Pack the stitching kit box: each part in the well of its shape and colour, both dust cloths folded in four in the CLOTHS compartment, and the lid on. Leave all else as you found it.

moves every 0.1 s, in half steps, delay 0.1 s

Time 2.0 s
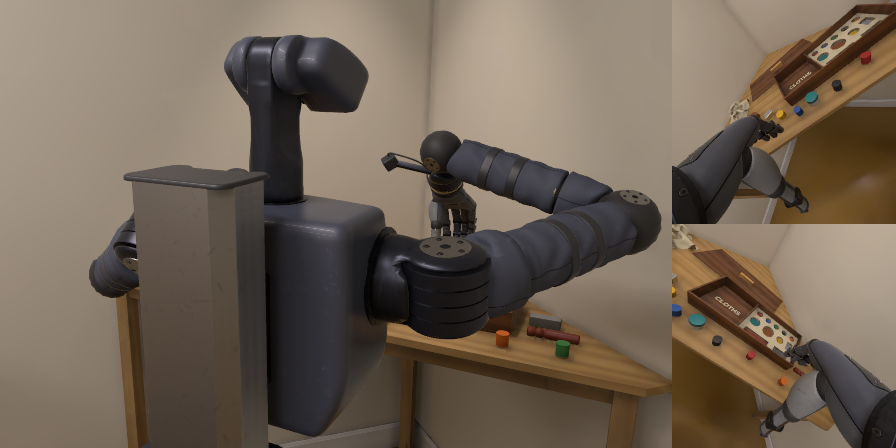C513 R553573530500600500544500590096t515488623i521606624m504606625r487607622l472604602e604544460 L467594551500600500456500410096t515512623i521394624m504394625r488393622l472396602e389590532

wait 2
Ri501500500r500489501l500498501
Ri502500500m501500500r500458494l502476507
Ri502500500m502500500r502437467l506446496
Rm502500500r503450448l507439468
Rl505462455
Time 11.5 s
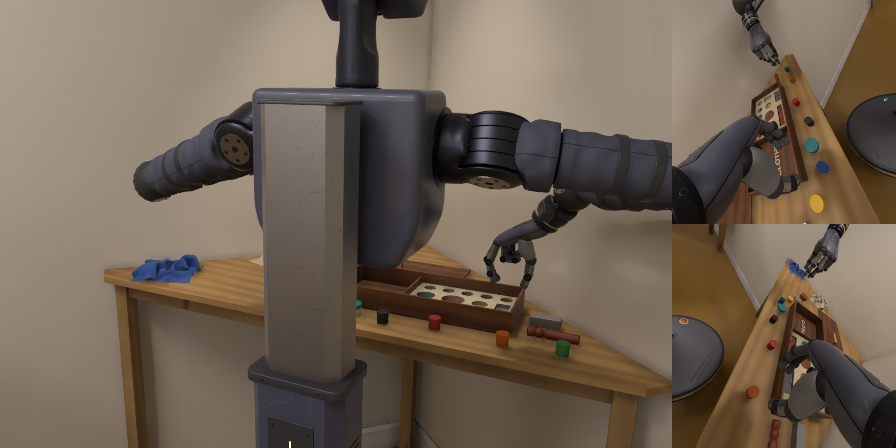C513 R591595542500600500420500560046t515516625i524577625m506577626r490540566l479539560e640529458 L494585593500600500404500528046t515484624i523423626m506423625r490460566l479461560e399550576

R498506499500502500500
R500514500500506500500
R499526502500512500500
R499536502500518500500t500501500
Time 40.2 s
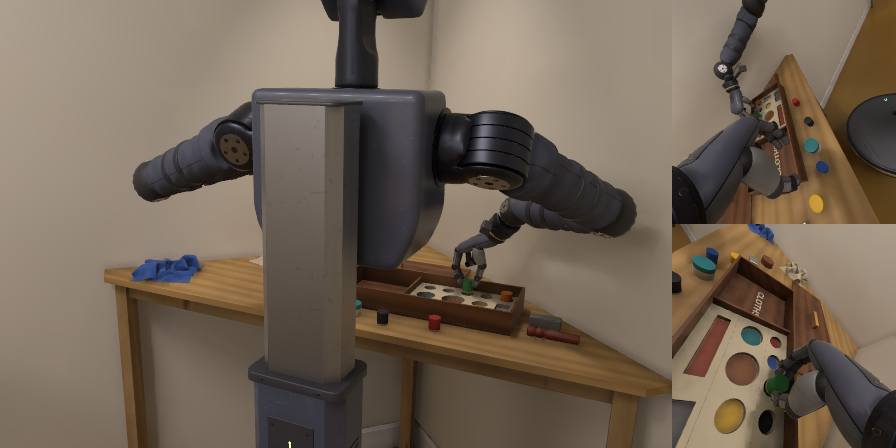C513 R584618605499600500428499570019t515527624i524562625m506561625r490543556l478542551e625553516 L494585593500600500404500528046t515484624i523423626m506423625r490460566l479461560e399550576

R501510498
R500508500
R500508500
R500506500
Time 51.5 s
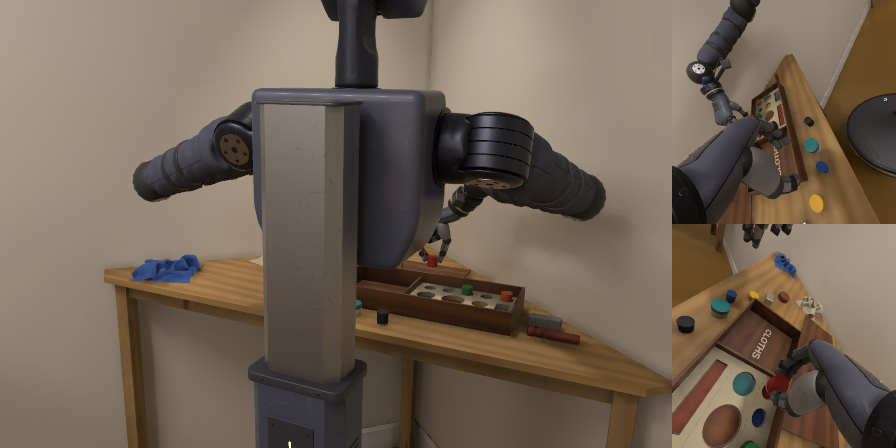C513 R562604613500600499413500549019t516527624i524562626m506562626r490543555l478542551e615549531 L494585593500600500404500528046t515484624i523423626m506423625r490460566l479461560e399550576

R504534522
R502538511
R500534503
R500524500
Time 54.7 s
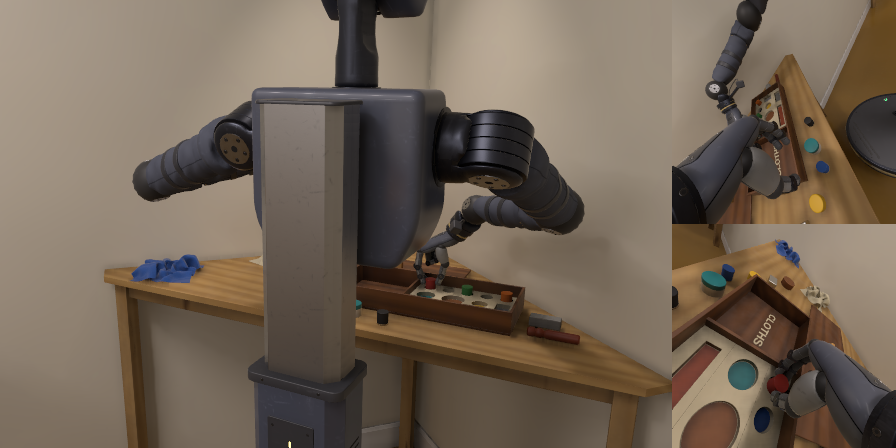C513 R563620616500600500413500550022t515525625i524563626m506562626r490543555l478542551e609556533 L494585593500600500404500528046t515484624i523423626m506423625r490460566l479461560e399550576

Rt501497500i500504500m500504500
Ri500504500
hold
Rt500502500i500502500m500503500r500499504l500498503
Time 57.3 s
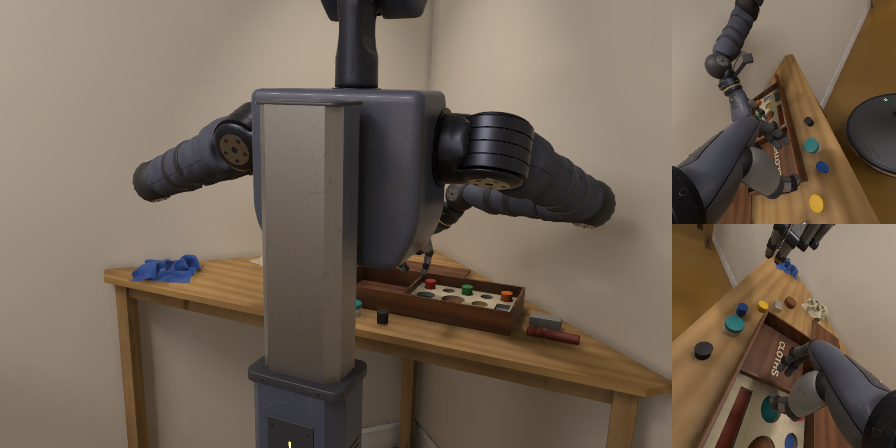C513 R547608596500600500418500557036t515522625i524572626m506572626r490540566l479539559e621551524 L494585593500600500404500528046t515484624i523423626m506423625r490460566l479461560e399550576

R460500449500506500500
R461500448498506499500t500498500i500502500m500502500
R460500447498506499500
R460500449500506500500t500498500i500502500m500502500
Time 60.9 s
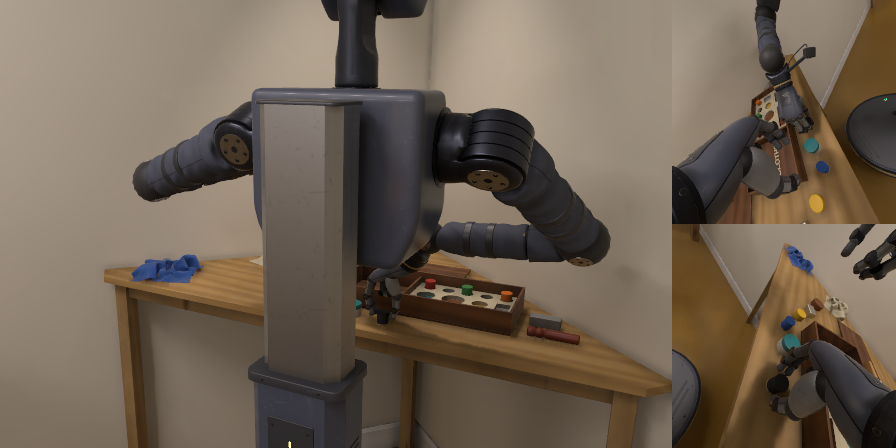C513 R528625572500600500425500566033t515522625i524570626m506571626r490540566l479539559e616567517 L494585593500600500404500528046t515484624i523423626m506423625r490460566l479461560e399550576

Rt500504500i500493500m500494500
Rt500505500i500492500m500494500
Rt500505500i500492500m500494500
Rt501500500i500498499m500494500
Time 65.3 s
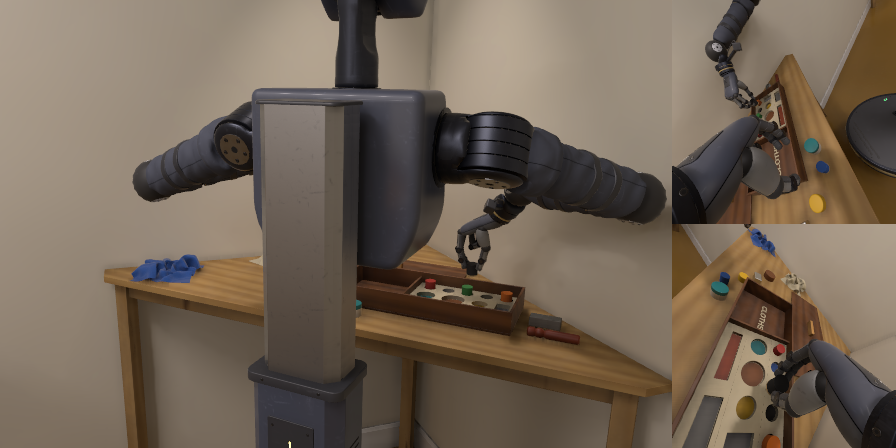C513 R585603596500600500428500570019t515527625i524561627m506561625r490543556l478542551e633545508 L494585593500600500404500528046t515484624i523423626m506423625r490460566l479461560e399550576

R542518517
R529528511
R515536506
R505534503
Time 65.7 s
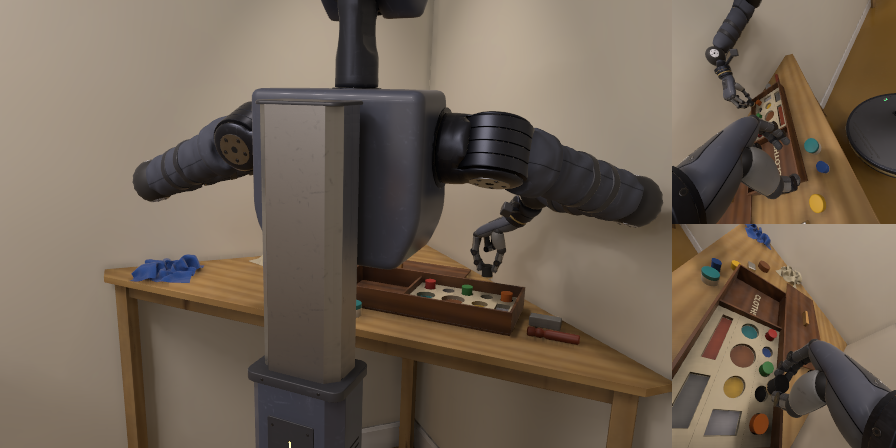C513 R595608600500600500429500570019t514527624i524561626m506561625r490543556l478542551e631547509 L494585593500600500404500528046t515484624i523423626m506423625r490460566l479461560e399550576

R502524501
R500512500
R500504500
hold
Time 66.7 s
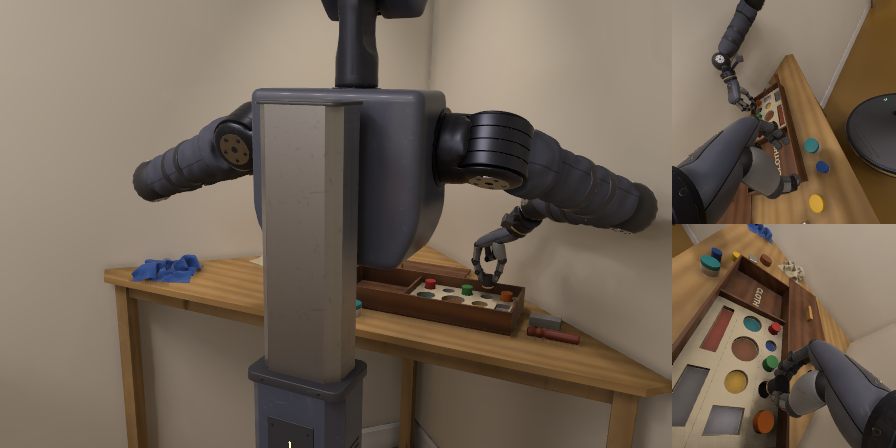C513 R595612600500600500429500570019t514527624i524561626m506561625r490543556l478542551e631549509 L494585593500600500404500528046t515484624i523423626m506423625r490460566l479461560e399550576

R498508499
R498510499
R498510499
R500510497
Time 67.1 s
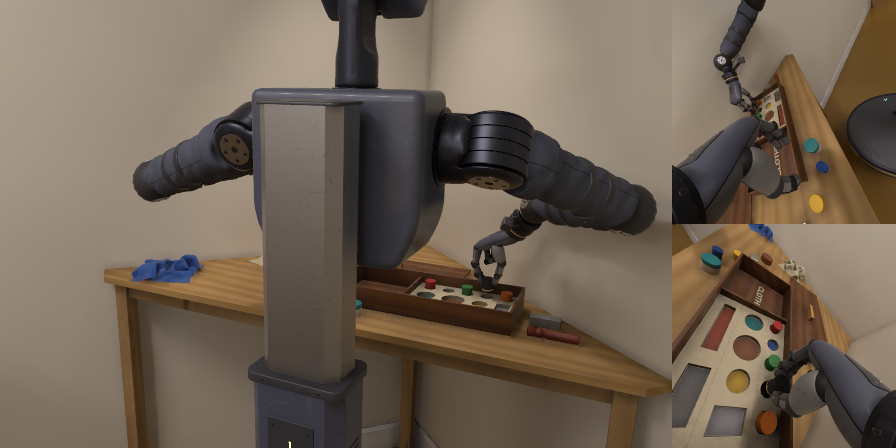C513 R595614600500600500429500570019t514527624i524561626m506561625r490543556l478542551e630550509 L494585593500600500404500528046t515484624i523423626m506423625r490460566l479461560e399550576

R498510499
R500510500
R500510500
R500510500
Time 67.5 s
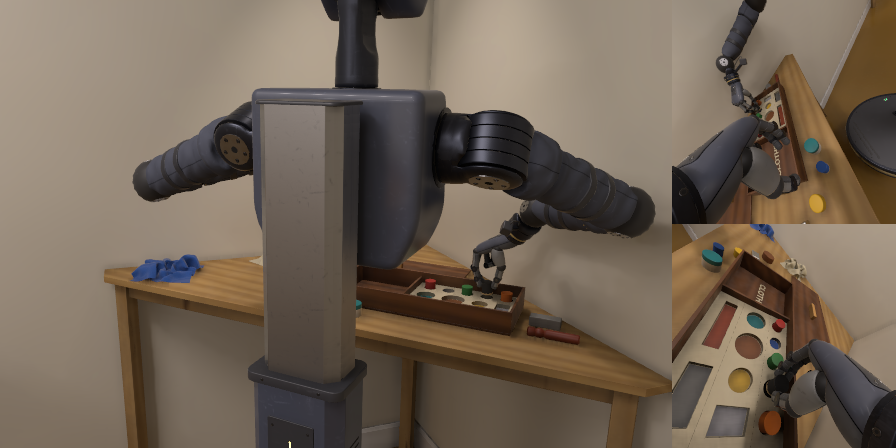C513 R595617599500600500429500570019t514527624i524561626m506561625r490543556l478542551e630551509 L494585593500600500404500528046t515484624i523423626m506423625r490460566l479461560e399550576

R500510500e499498504
R500510500
R500508500
R500508500
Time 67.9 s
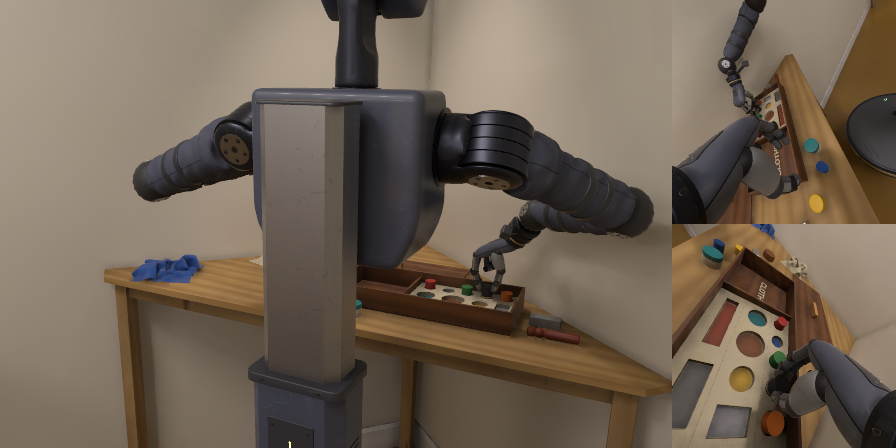C513 R595619599500600500429500570019t514527624i524561626m506561625r490543556l478542551e629552510 L494585593500600500404500528046t515484624i523423626m506423625r490460566l479461560e399550576

R500506500
R500504500
hold
hold
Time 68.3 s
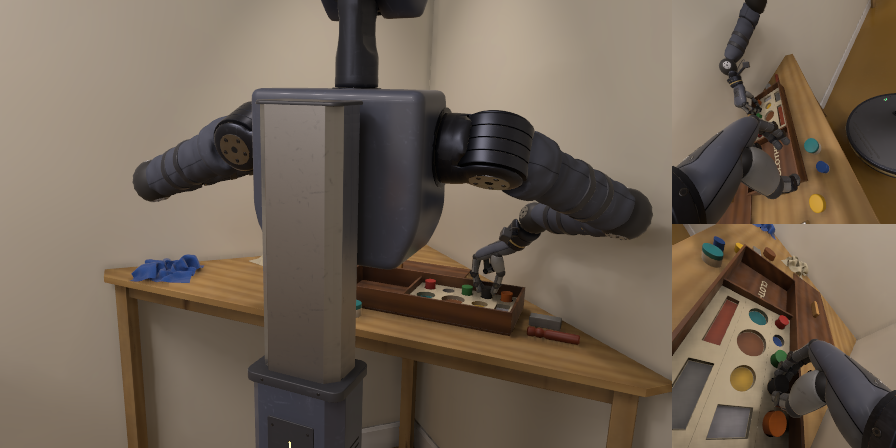C513 R595620600500600500429500570019t514527624i524561626m506561625r490543556l478542551e629552510 L494585593500600500404500528046t515484624i523423626m506423625r490460566l479461560e399550576

hold
Rt501507499i499494499m500497499
Rt499500500i500499500m500499500
Rt500499500i500501500m500502500
Rt500498500i500503500m500503500
Rt501497500i499504500m500504500
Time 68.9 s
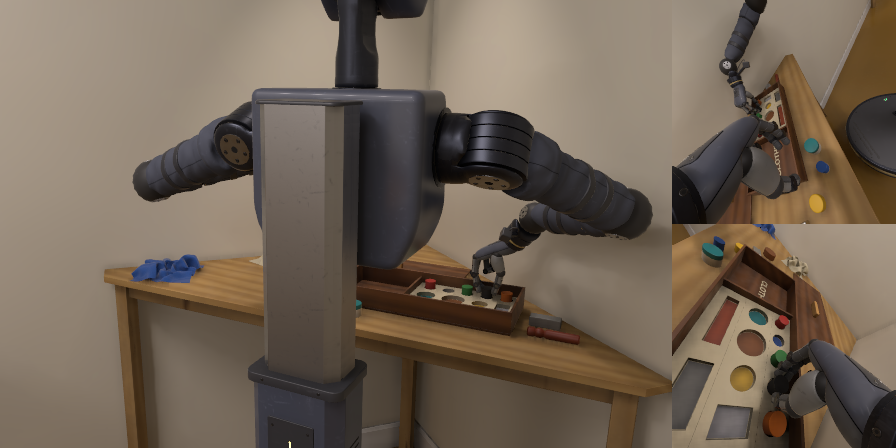C513 R595620600500600500429500570022t513525625i524561627m506562626r490543556l478542551e629552510 L494585593500600500404500528046t515484624i523423626m506423625r490460566l479461560e399550576

Ri500504500m500504500
hold
Rt500502500i500504499r500498504l500499504
Rt501503500i500502499r500499504l500499503
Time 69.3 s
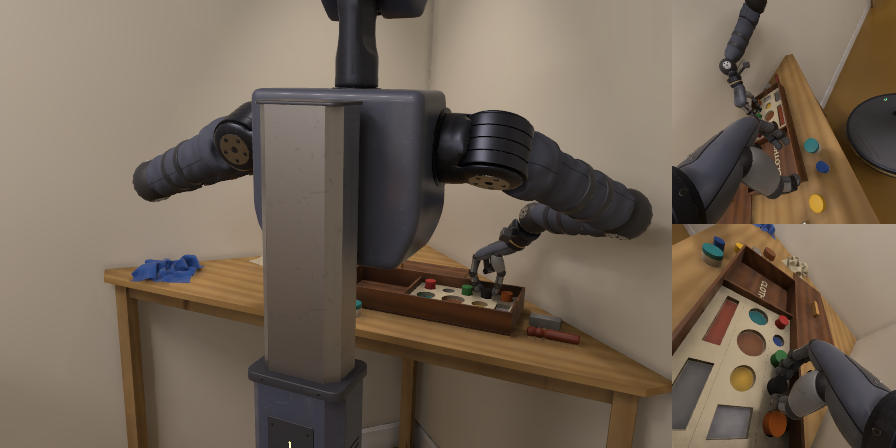C513 R595620600500600500429500570029t514522625i524566627m506567626r490543556l478542551e629552510 L494585593500600500404500528046t515484624i523423626m506423625r490460566l479461560e399550576

Rt501503500r500498507l501498505
Rr500500504l501499502
Rr500501503l500500502
Rr500500502l500500502
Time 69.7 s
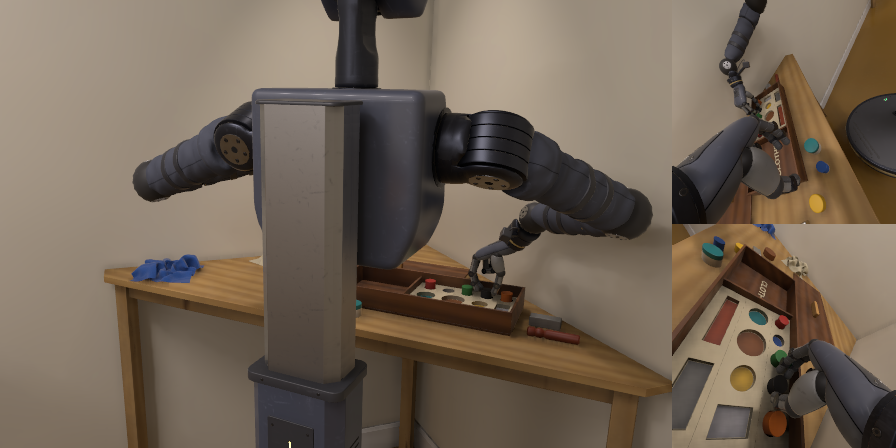C513 R595620600500600500429500570027t515525625i524568626m506567626r490541563l478540556e629552510 L494585593500600500404500528046t515484624i523423626m506423625r490460566l479461560e399550576

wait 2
Rr500499501l501500501
Rl501500501
R500498500
R500490500
R501476498
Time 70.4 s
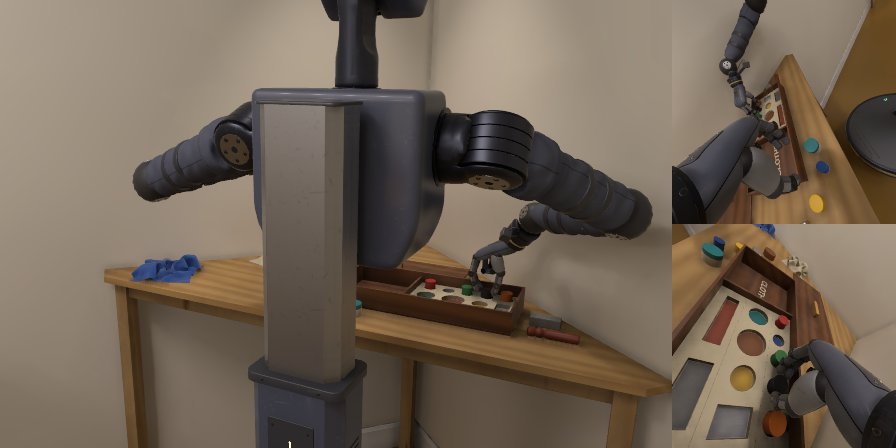C513 R595620600500600500429500570027t515525625i524568626m506567626r490540565l479539558e629552510 L494585593500600500404500528046t515484624i523423626m506423625r490460566l479461560e399550576

R501462498l500500501
R502456497500502500500t500501500r500500501
R503456492500504500500
R508466486500510500500m501501500
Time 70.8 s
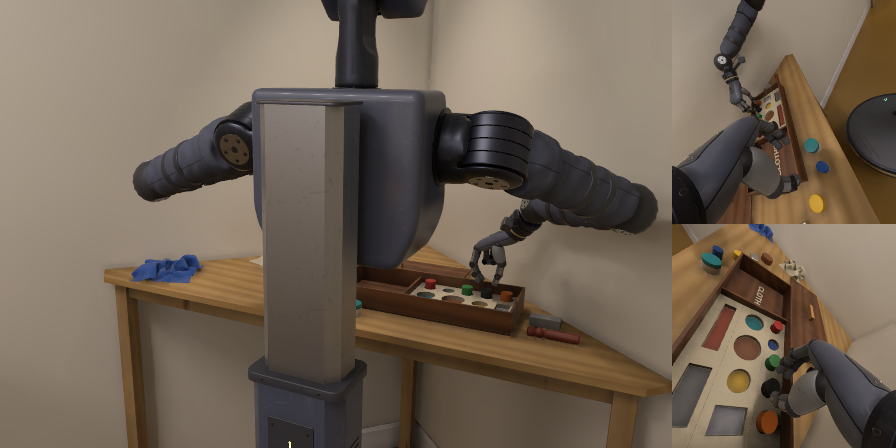C513 R595612599500600500430500571027t515526625i524568626m506567626r490540566l479539559e632548508 L494585593500600500404500528046t515484624i523423626m506423625r490460566l479461560e399550576

R512480477500518500500
R517492470499524502500t500499500
R518498468499524502500
R516500467500524500500i500501500m500501500
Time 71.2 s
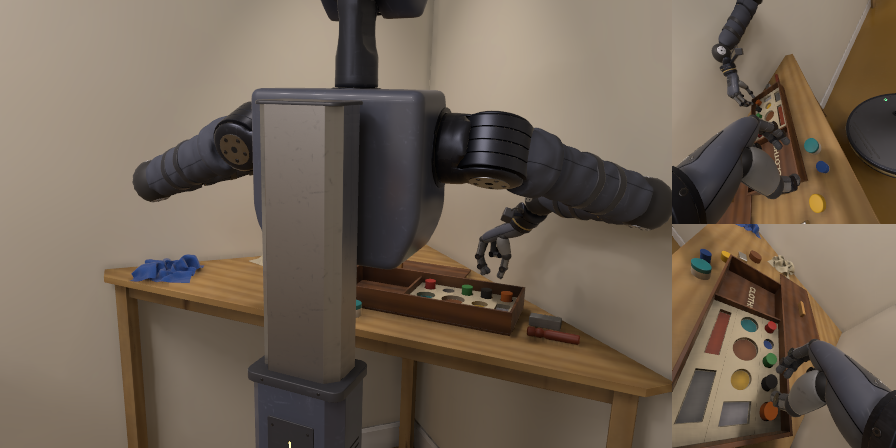C513 R598608595500600500439500579027t515526625i524568626m507568626r490540566l479539559e635546502 L494585593500600500404500528046t515484624i523423626m506423625r490460566l479461560e399550576

R516500467500524500500e515484462
R518500468500524500500t500499500
R518498468500524500500
R516502467500524500500i500501500m500501500
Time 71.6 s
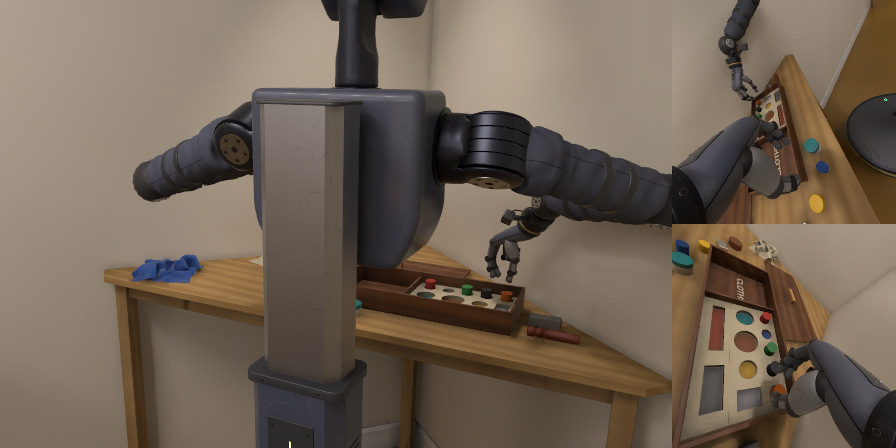C513 R601607588500600500454500589029t515525625i524569626m507569626r490540566l479539559e638543493 L494585593500600500404500528046t515484624i523423626m506423625r490460566l479461560e399550576

R518500468500524500500
R518500468500524500500t500499500
R516500467500522500500
R516500467500522500500t500499500i500501500m500501500
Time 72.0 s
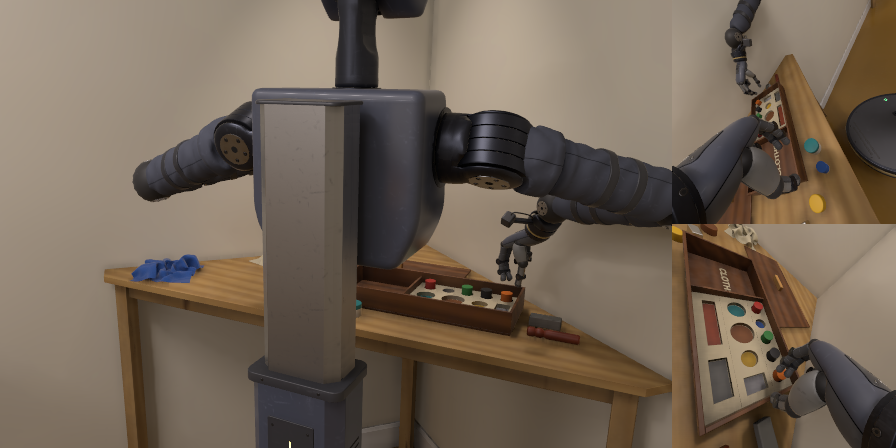C513 R606608579500600501474499596030t515524625i524570626m507570626r490540566l479539559e640541482 L494585593500600500404500528046t515484624i523423626m506423625r490460566l479461560e399550576

R519498467500524500500
R518500468500524500500t500499500
R518500468500524500500
R518500468497524500500t500498500i500501500m500501500
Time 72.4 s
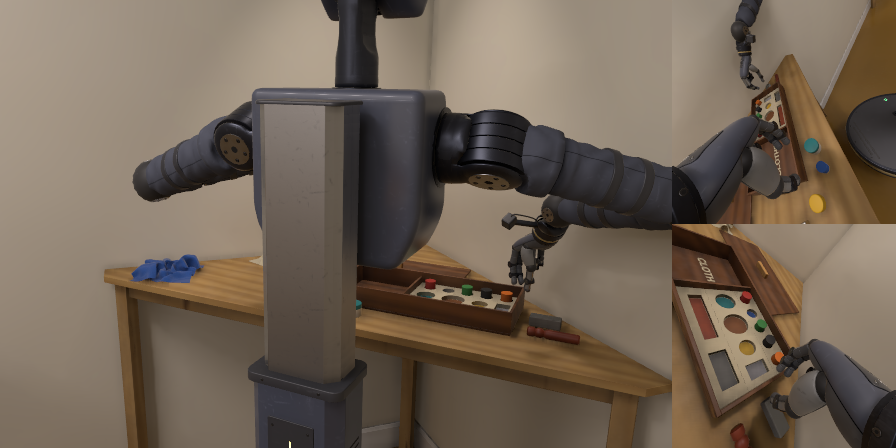C513 R609607573500600501489499599032t515524625i524570626m507571626r490540566l479539559e640540476 L494585593500600500404500528046t515484624i523423626m506423625r490460566l479461560e399550576

R518500468498524499500
R518500468500524500500
R517500466500524500500
R516500467500524500500i499501500m500501500
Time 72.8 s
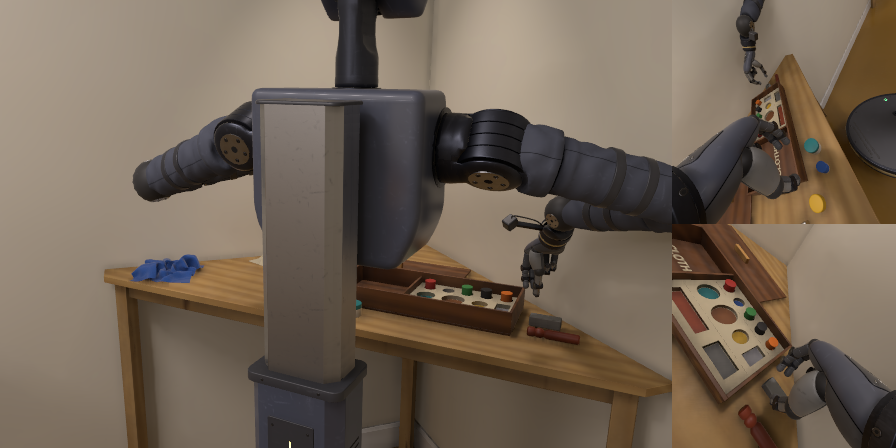C513 R613608566500600500508500600034t515522625i524571626m507572626r490540566l479539559e640539469 L494585593500600500404500528046t515484624i523423626m506423625r490460566l479461560e399550576

R518500468500524500500
R518500468500524500500t500499500
R516500467500524500500i500501499
R517502470500524500500m500501499
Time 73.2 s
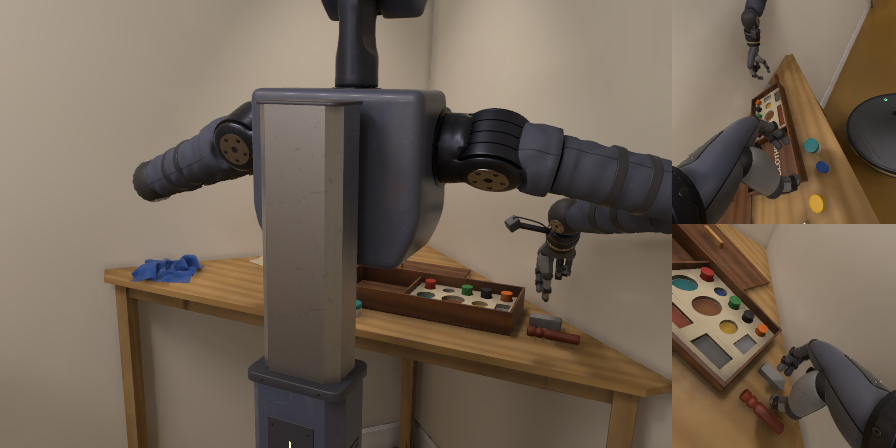C513 R617607559500600501526499596036t514522625i523572626m507572626r490540566l479539559e639537462 L494585593500600500404500528046t515484624i523423626m506423625r490460566l479461560e399550576

R517506470498524499500
R513514475498518499500t501499500
R510528483500512500500
R505540489499506502500
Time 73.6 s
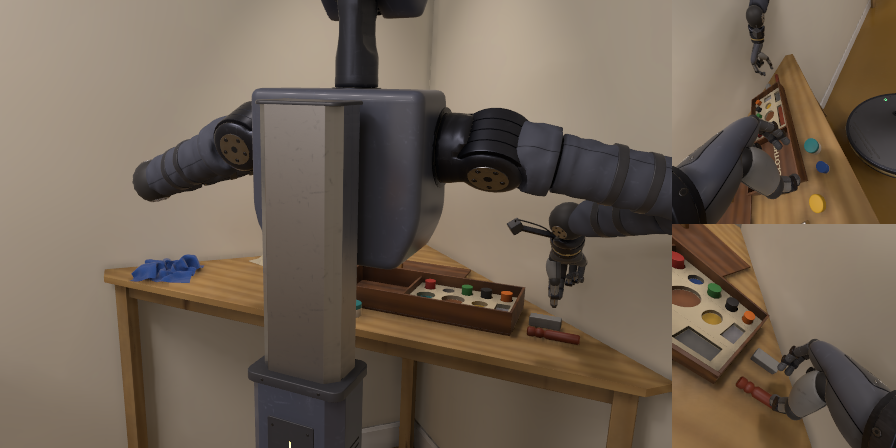C513 R620609552500600500542500591037t515521625i523573625m507573625r490540566l479539559e639536458 L494585593500600500404500528046t515484624i523423626m506423625r490460566l479461560e399550576

R501546496
R501540498
R500528500
R500516500
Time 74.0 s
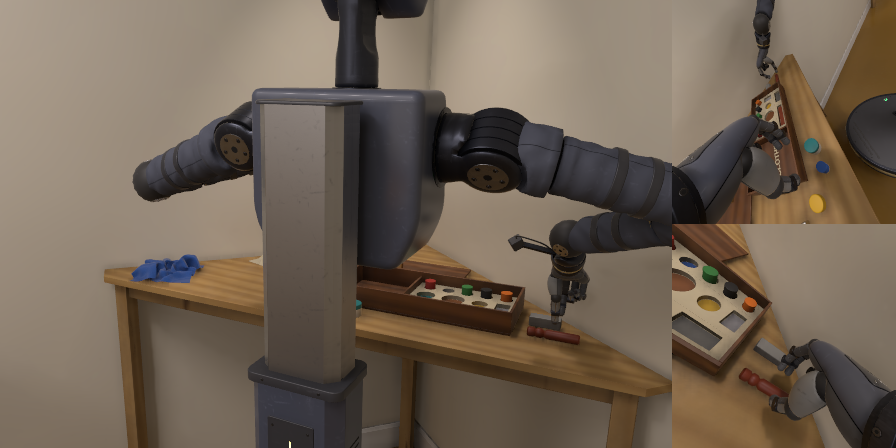C513 R621618551499600500544500590038t515520625i523573625m507573625r490540566l479539559e638539459 L494585593500600500404500528046t515484624i523423626m506423625r490460566l479461560e399550576

hold
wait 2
R500500500
R500504500
R500508500
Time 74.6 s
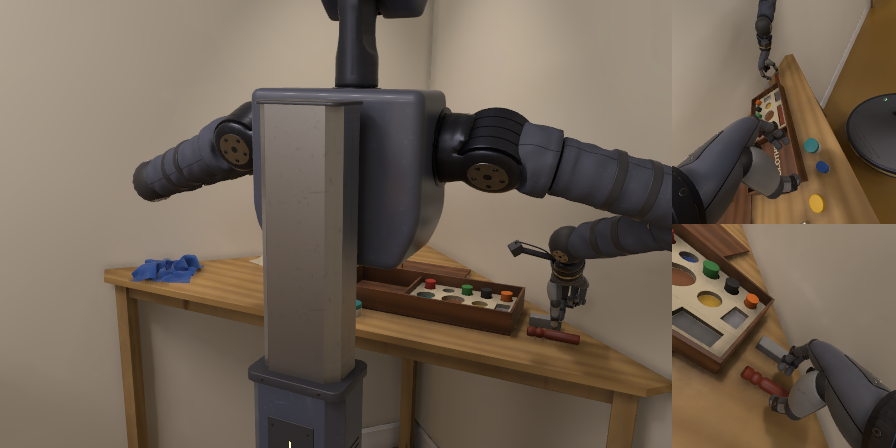C513 R621620551500600500544500590038t515520625i523573625m507573625r490540566l479539559e638540460 L494585593500600500404500528046t515484624i523423626m506423625r490460566l479461560e399550576

R500510500
R500514500501502498500e501502508
R500516500
R499514502
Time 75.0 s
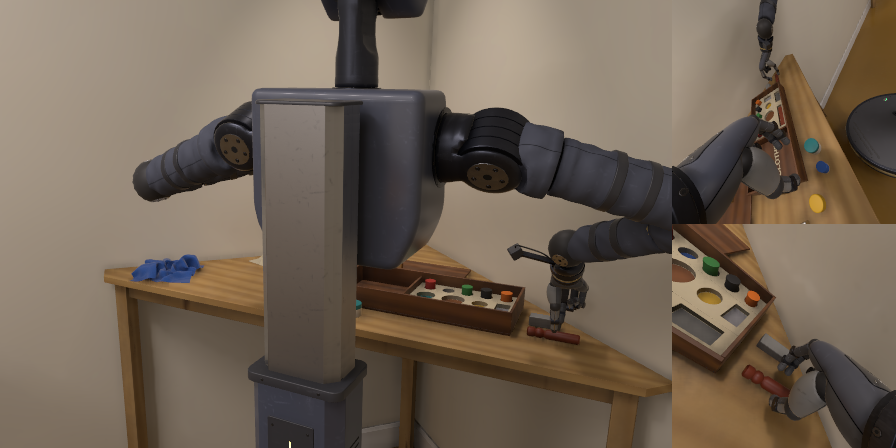C513 R621623551500600500545500589038t515520625i523573625m507573625r490540566l479539559e638541461 L494585593500600500404500528046t515484624i523423626m506423625r490460566l479461560e399550576

R498516499
R500516500
R500514500
R500514500
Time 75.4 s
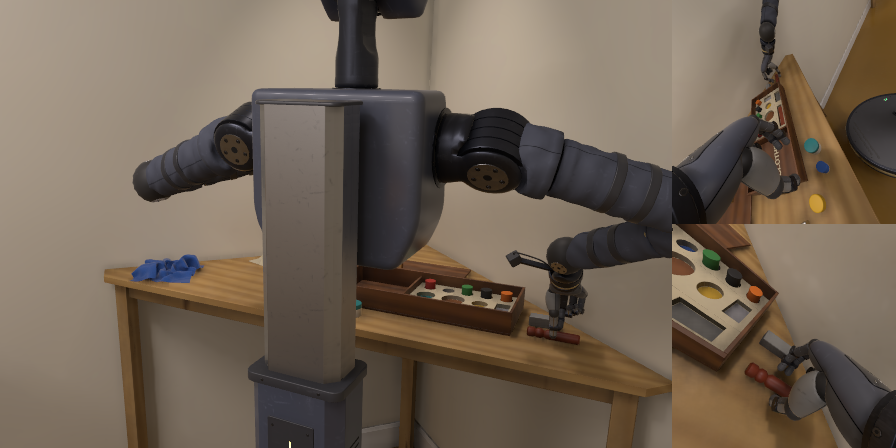C513 R621626551500600500545500589038t515520625i523573625m507573625r490540566l479539559e638542462 L494584593500600500404500528046t515484624i523423626m506423625r490460566l479461560e399550576

R500512500
R500508500
R500504500
hold
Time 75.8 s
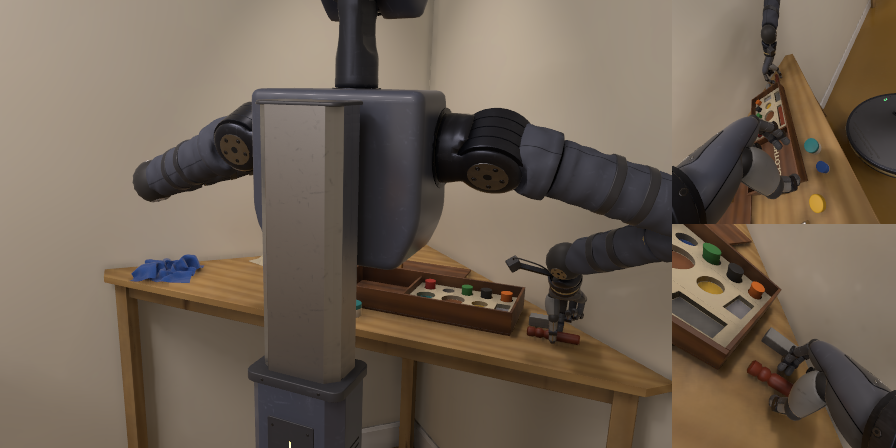C513 R621628551500600500545500589038t515520625i523573625m507573625r490540566l479539559e638544462 L494585593500600500404500528046t515484624i523423626m506423625r490460566l479461560e399550576

hold
R500500500
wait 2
Rt500506499i500496500m499496500
hold
Rt500505500m500496501
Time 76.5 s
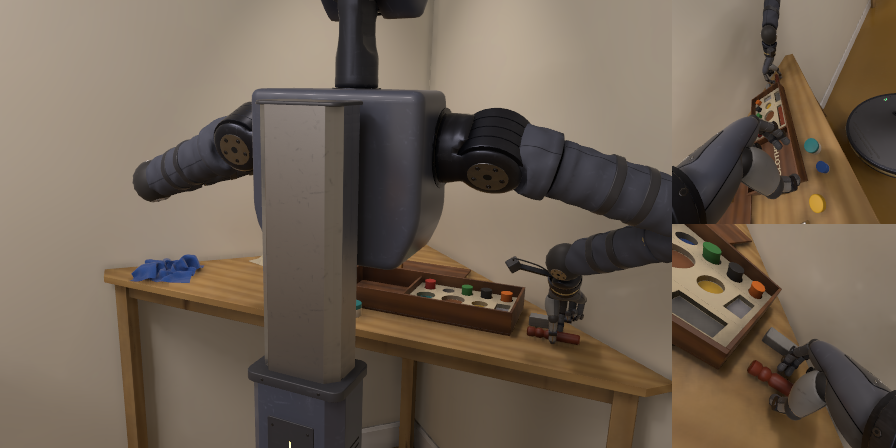C513 R621629551500600500545500589031t515525624i523570625m506570625r490540566l479539559e638544462 L494585593500600500404500528046t515484624i523423626m506423625r490460566l479461560e399550576

Rt500503500i500496500m500496500
Rt500503500m500495500
Rt500504500i500496500m500495500
Ri500496500m500495500
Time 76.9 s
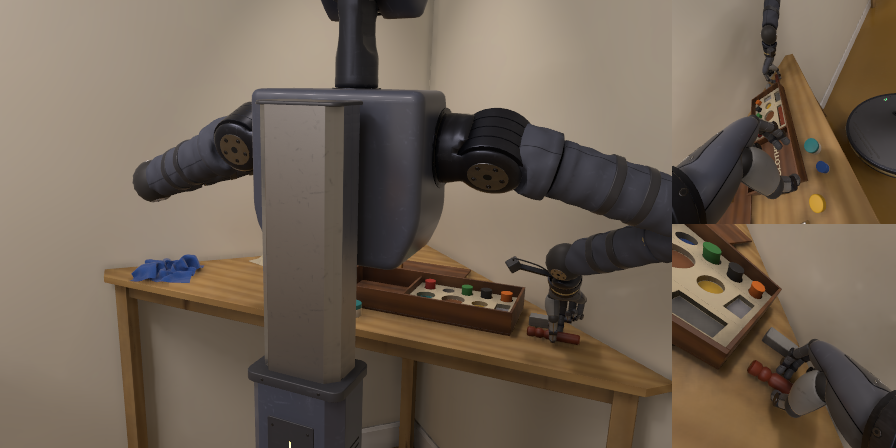C513 R621629551500600500545500589022t515528624i523566625m506565625r490540566l479539559e638544462 L494585593500600500404500528046t515484624i523423626m506423625r490460566l479461560e399550576

Rt500503500i500496500m500495500
Rt499499500i500496500m500499500
Ri500496500
Rt500505499i500499500m500497499
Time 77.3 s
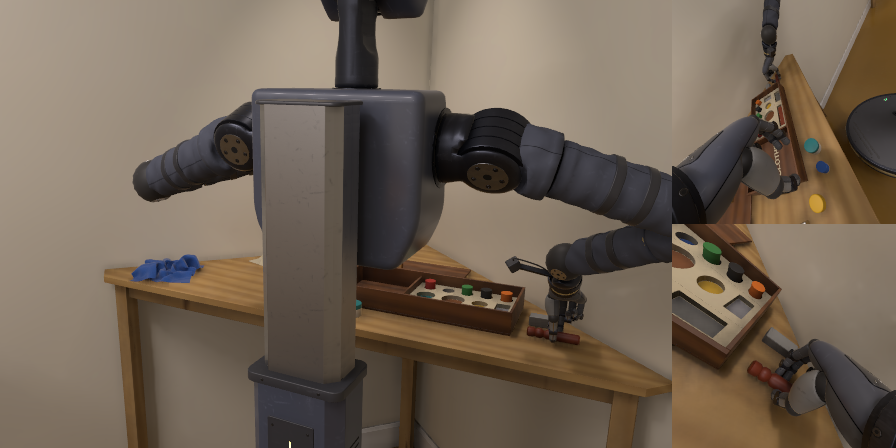C513 R621629551500600500545500589020t515528625i524562625m506563626r490540566l479539559e638544462 L494585593500600500404500528046t515484624i523423626m506423625r490460566l479461560e399550576

Rt501514497i499497499m500493498r500500498l500500498
Rt502521494i499494498m500491497r500500497
Rt502521493i499492497m499490496l501500497
Ri499490497m499488495r500500497
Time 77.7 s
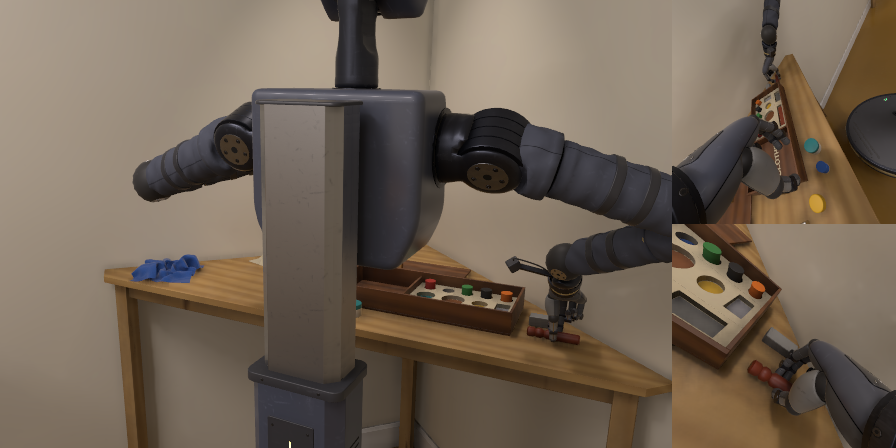C513 R621629551500600500545500589016t515531624i523562625m507562626r490540564l478539558e638544462 L494585593500600500404500528046t515484624i523423626m506423625r490460566l479461560e399550576

Rr500500497l501501498
Rl501501498
Rr500500497l500500498
Rl500500498
hold
Rr500501498l500501498
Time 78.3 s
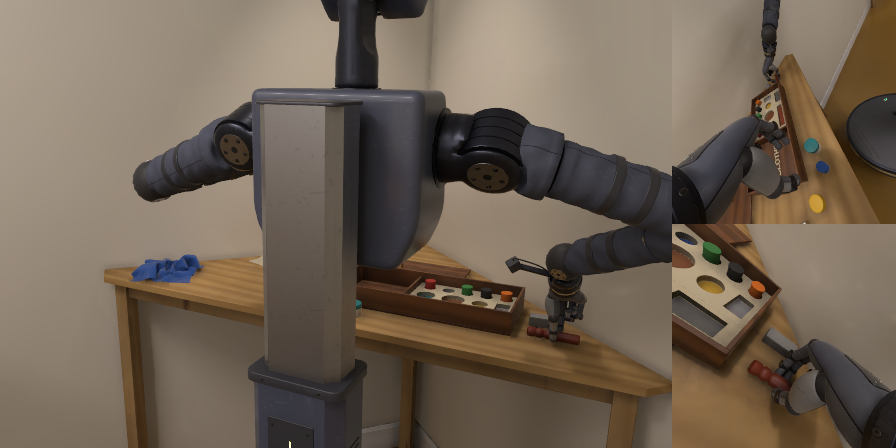C513 R621629551500600500545500589016t516531624i524562625m506562626r490540559l479540553e638544462 L494585593500600500404500528046t515484624i523423626m506423625r490460566l479461560e399550576

R500496500
R500490500
R500478500r500501499l500501499
R500464500
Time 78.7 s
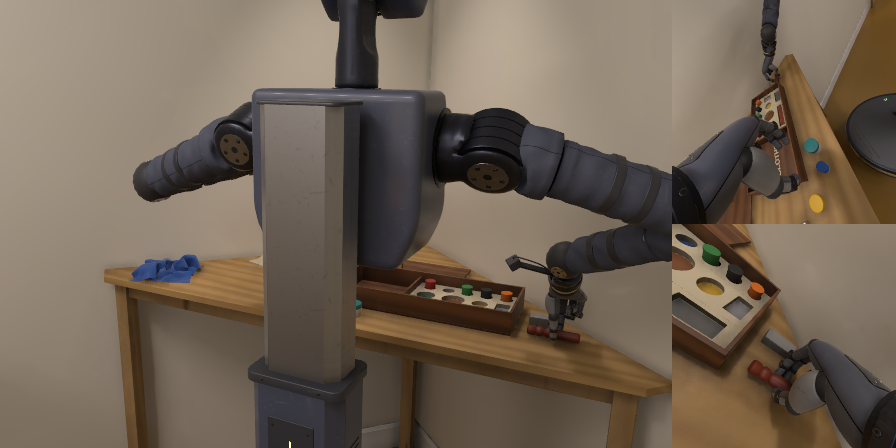C513 R621627551500600500545500589016t516531624i524562625m506562626r490541558l478541552e638543462 L494585593500600500404500528046t515484624i523423626m506423625r490460566l479461560e399550576

R500452500
R500444500r500501499
R497442500
R496444502
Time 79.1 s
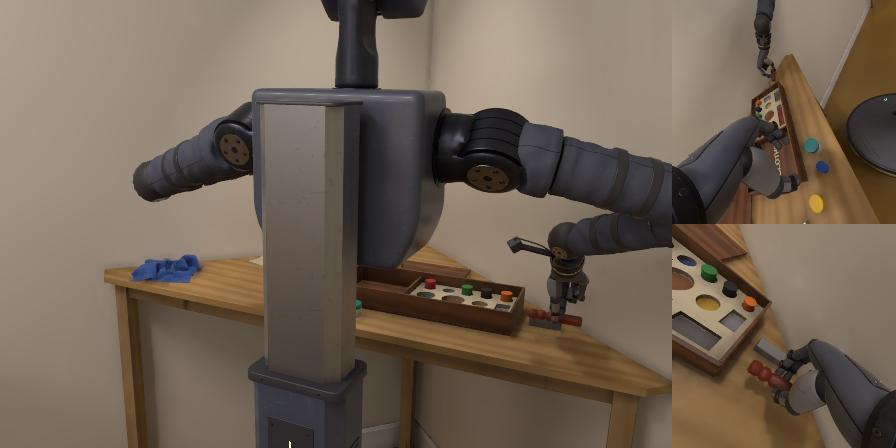C513 R621616551501600500545499589016t516531624i524562625m506562626r490542556l478542551e639539460 L494585593500600500404500528046t515484624i523423626m506423625r490460566l479461560e399550576

R488452506
R478464514496500502500
R466478520495500504500
R456488527495500504500
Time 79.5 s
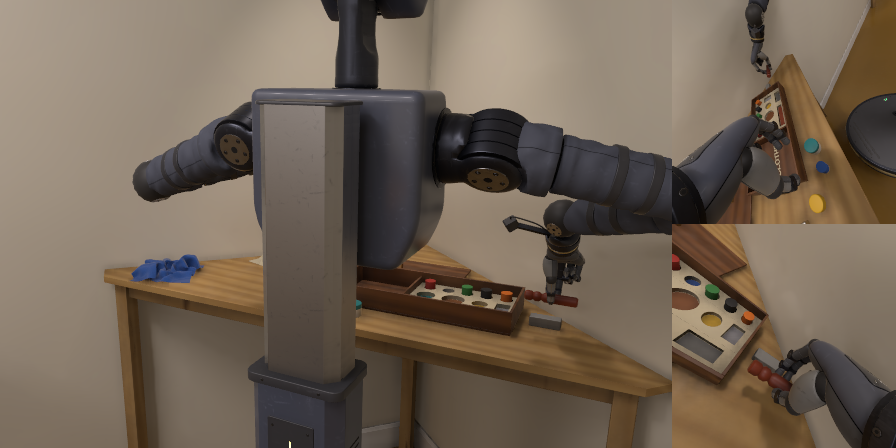C513 R616607554499600498545502589016t516531624i524562625m506562626r490542556l478542551e639537461 L494584592500600500404500528046t515484624i523423626m506423625r490460566l479461560e399550576

R449496530493500503500
R446500530493498503500e499528560
R446500530493500503500e497526562
R446498530493500503500e495526563
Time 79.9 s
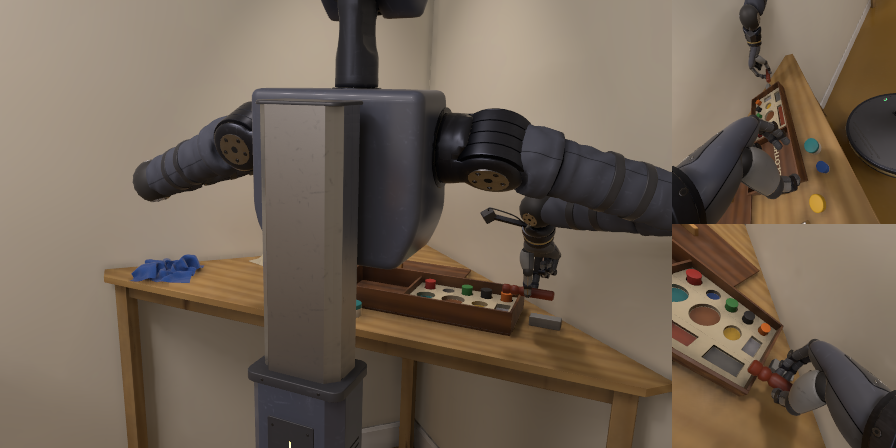C513 R606606560497600494545506589016t516531624i524562625m506562626r490542556l478542551e639542471 L494584593500600500404500528046t515484624i523423626m506423625r490460566l479461560e399550576

R447500529493500503500
R447500529493500503500
R446500530495500504500
R446498530495500504500
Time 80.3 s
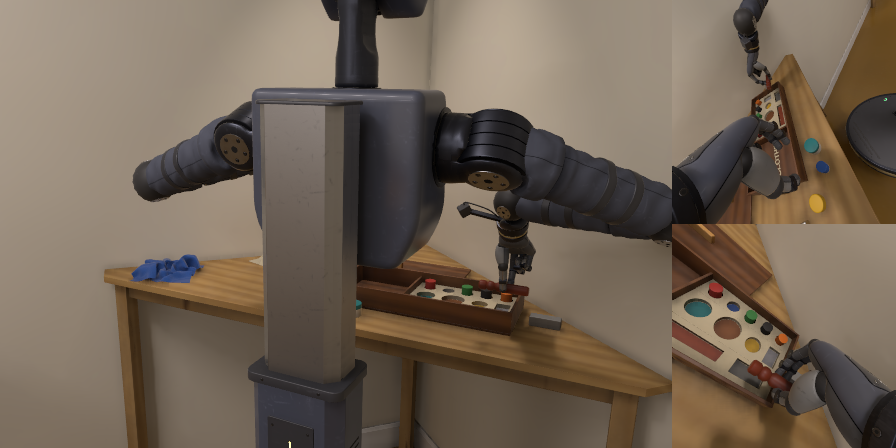C513 R594606566495599489545512589016t516531624i524562625m506562626r490542556l478542551e637548484 L494585593500600500404500528046t515484624i523423626m506423625r490460566l479461560e399550576

R446498530492500504500
R446498530493500503500
R448500532493500503500
R447500529495500504500e474510560
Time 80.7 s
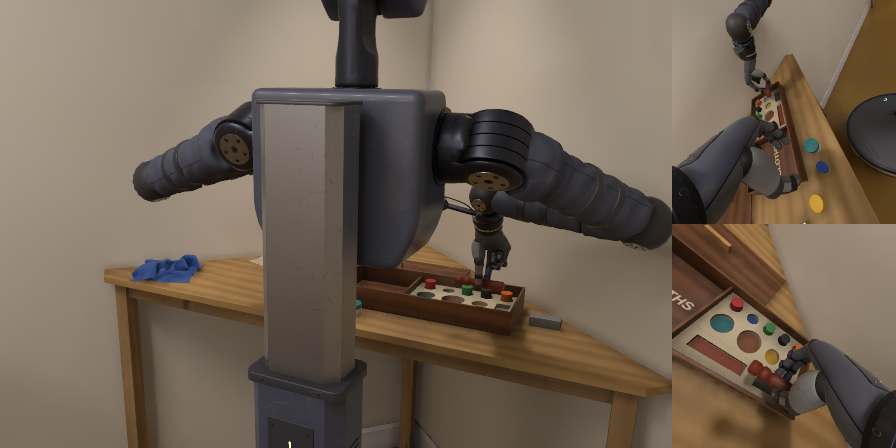C513 R582606573492598484544517588016t516531624i524562625m506562626r490542556l478542551e633554498 L494585593500600500404500528046t515484624i523423626m506423625r490460566l479461560e399550576

R447498529495500504500
R446498530493500503500
R446500530493500503500
R449502530495500504500
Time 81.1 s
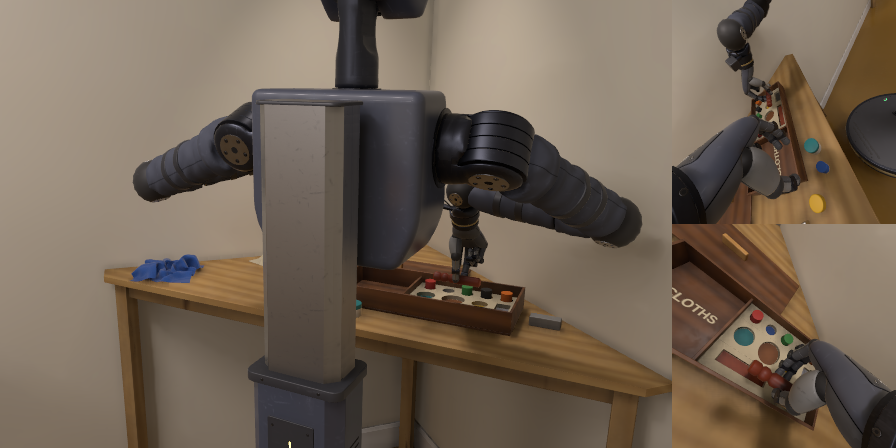C513 R569606580490597479544524587016t516531624i524562625m506562626r490542556l478542551e624557515 L494585593500600500404500528046t515484624i523423626m506423625r490460566l479461560e399550576

R455508525495500504500
R464520519496500502500
R476530513
R488536506
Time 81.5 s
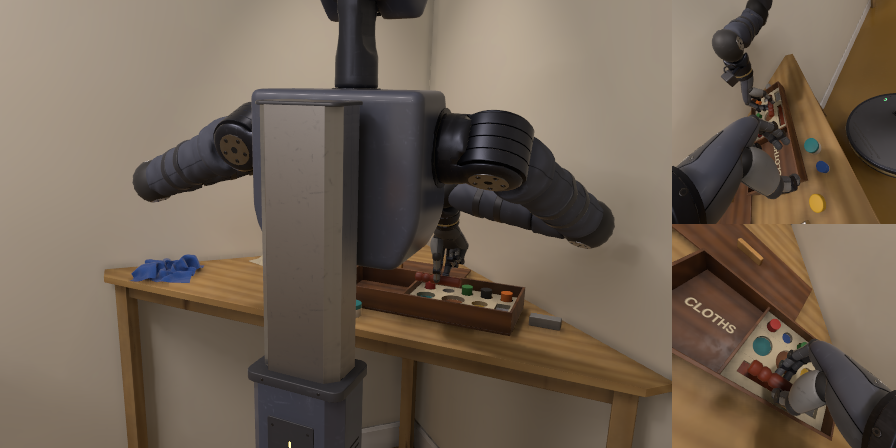C513 R561610585488596476543527586016t516531624i524562625m506562626r490542556l478542551e617560522 L494585593500600500404500528046t515484624i523423626m506423625r490460566l479461560e399550576

R497534500
R500526500
R500514500
hold
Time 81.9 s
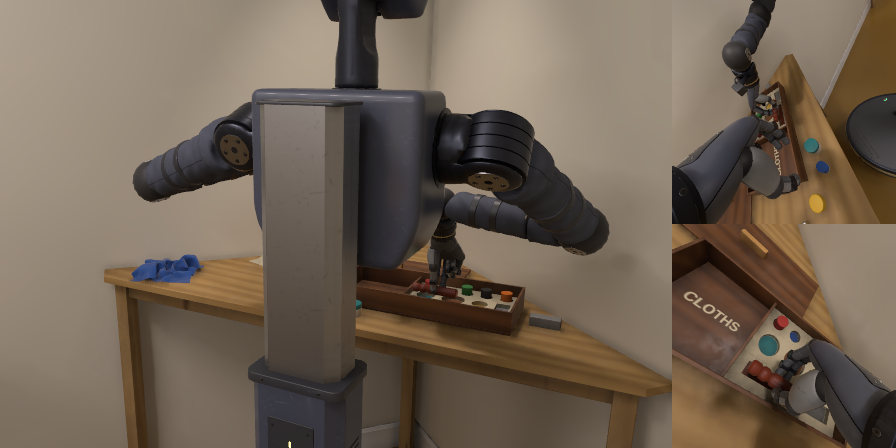C513 R560616585488596476543527586016t516531624i524562625m506562626r490542556l478542551e616563521 L494585593500600500404500528046t515484624i523423626m506423625r490460566l479461560e399550576

R500500500
R500500500499500502500
hold
hold
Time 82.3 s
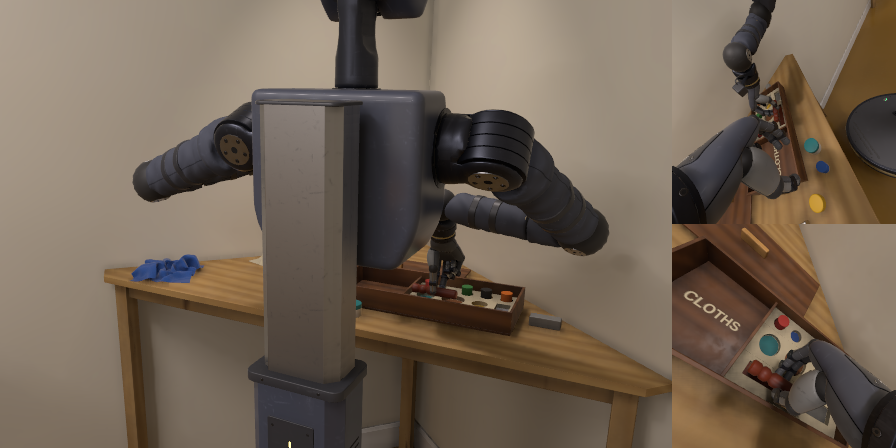C513 R560616585487596475543528586016t516531624i524562625m506562626r490542556l478542551e616563521 L494585593500600500404500528046t515484624i523423626m506423625r490460566l479461560e399550576

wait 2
R501502498
R501504498
R501508498e502496501
R500510500
R502510501
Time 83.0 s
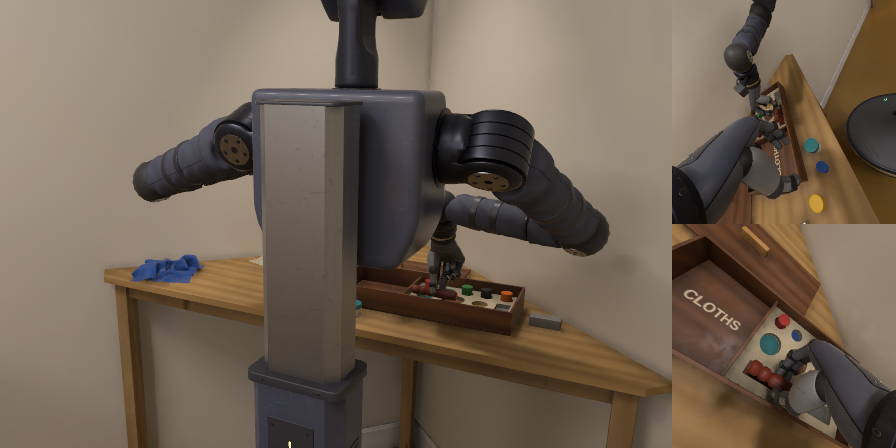C513 R560617585487596475543528586016t516531624i524562625m506562626r490542556l478542551e616563521 L494585593500600500404500528046t515484624i523423626m506423625r490460566l479461560e399550576

R500510500
R501510498
R501510498
R500510500
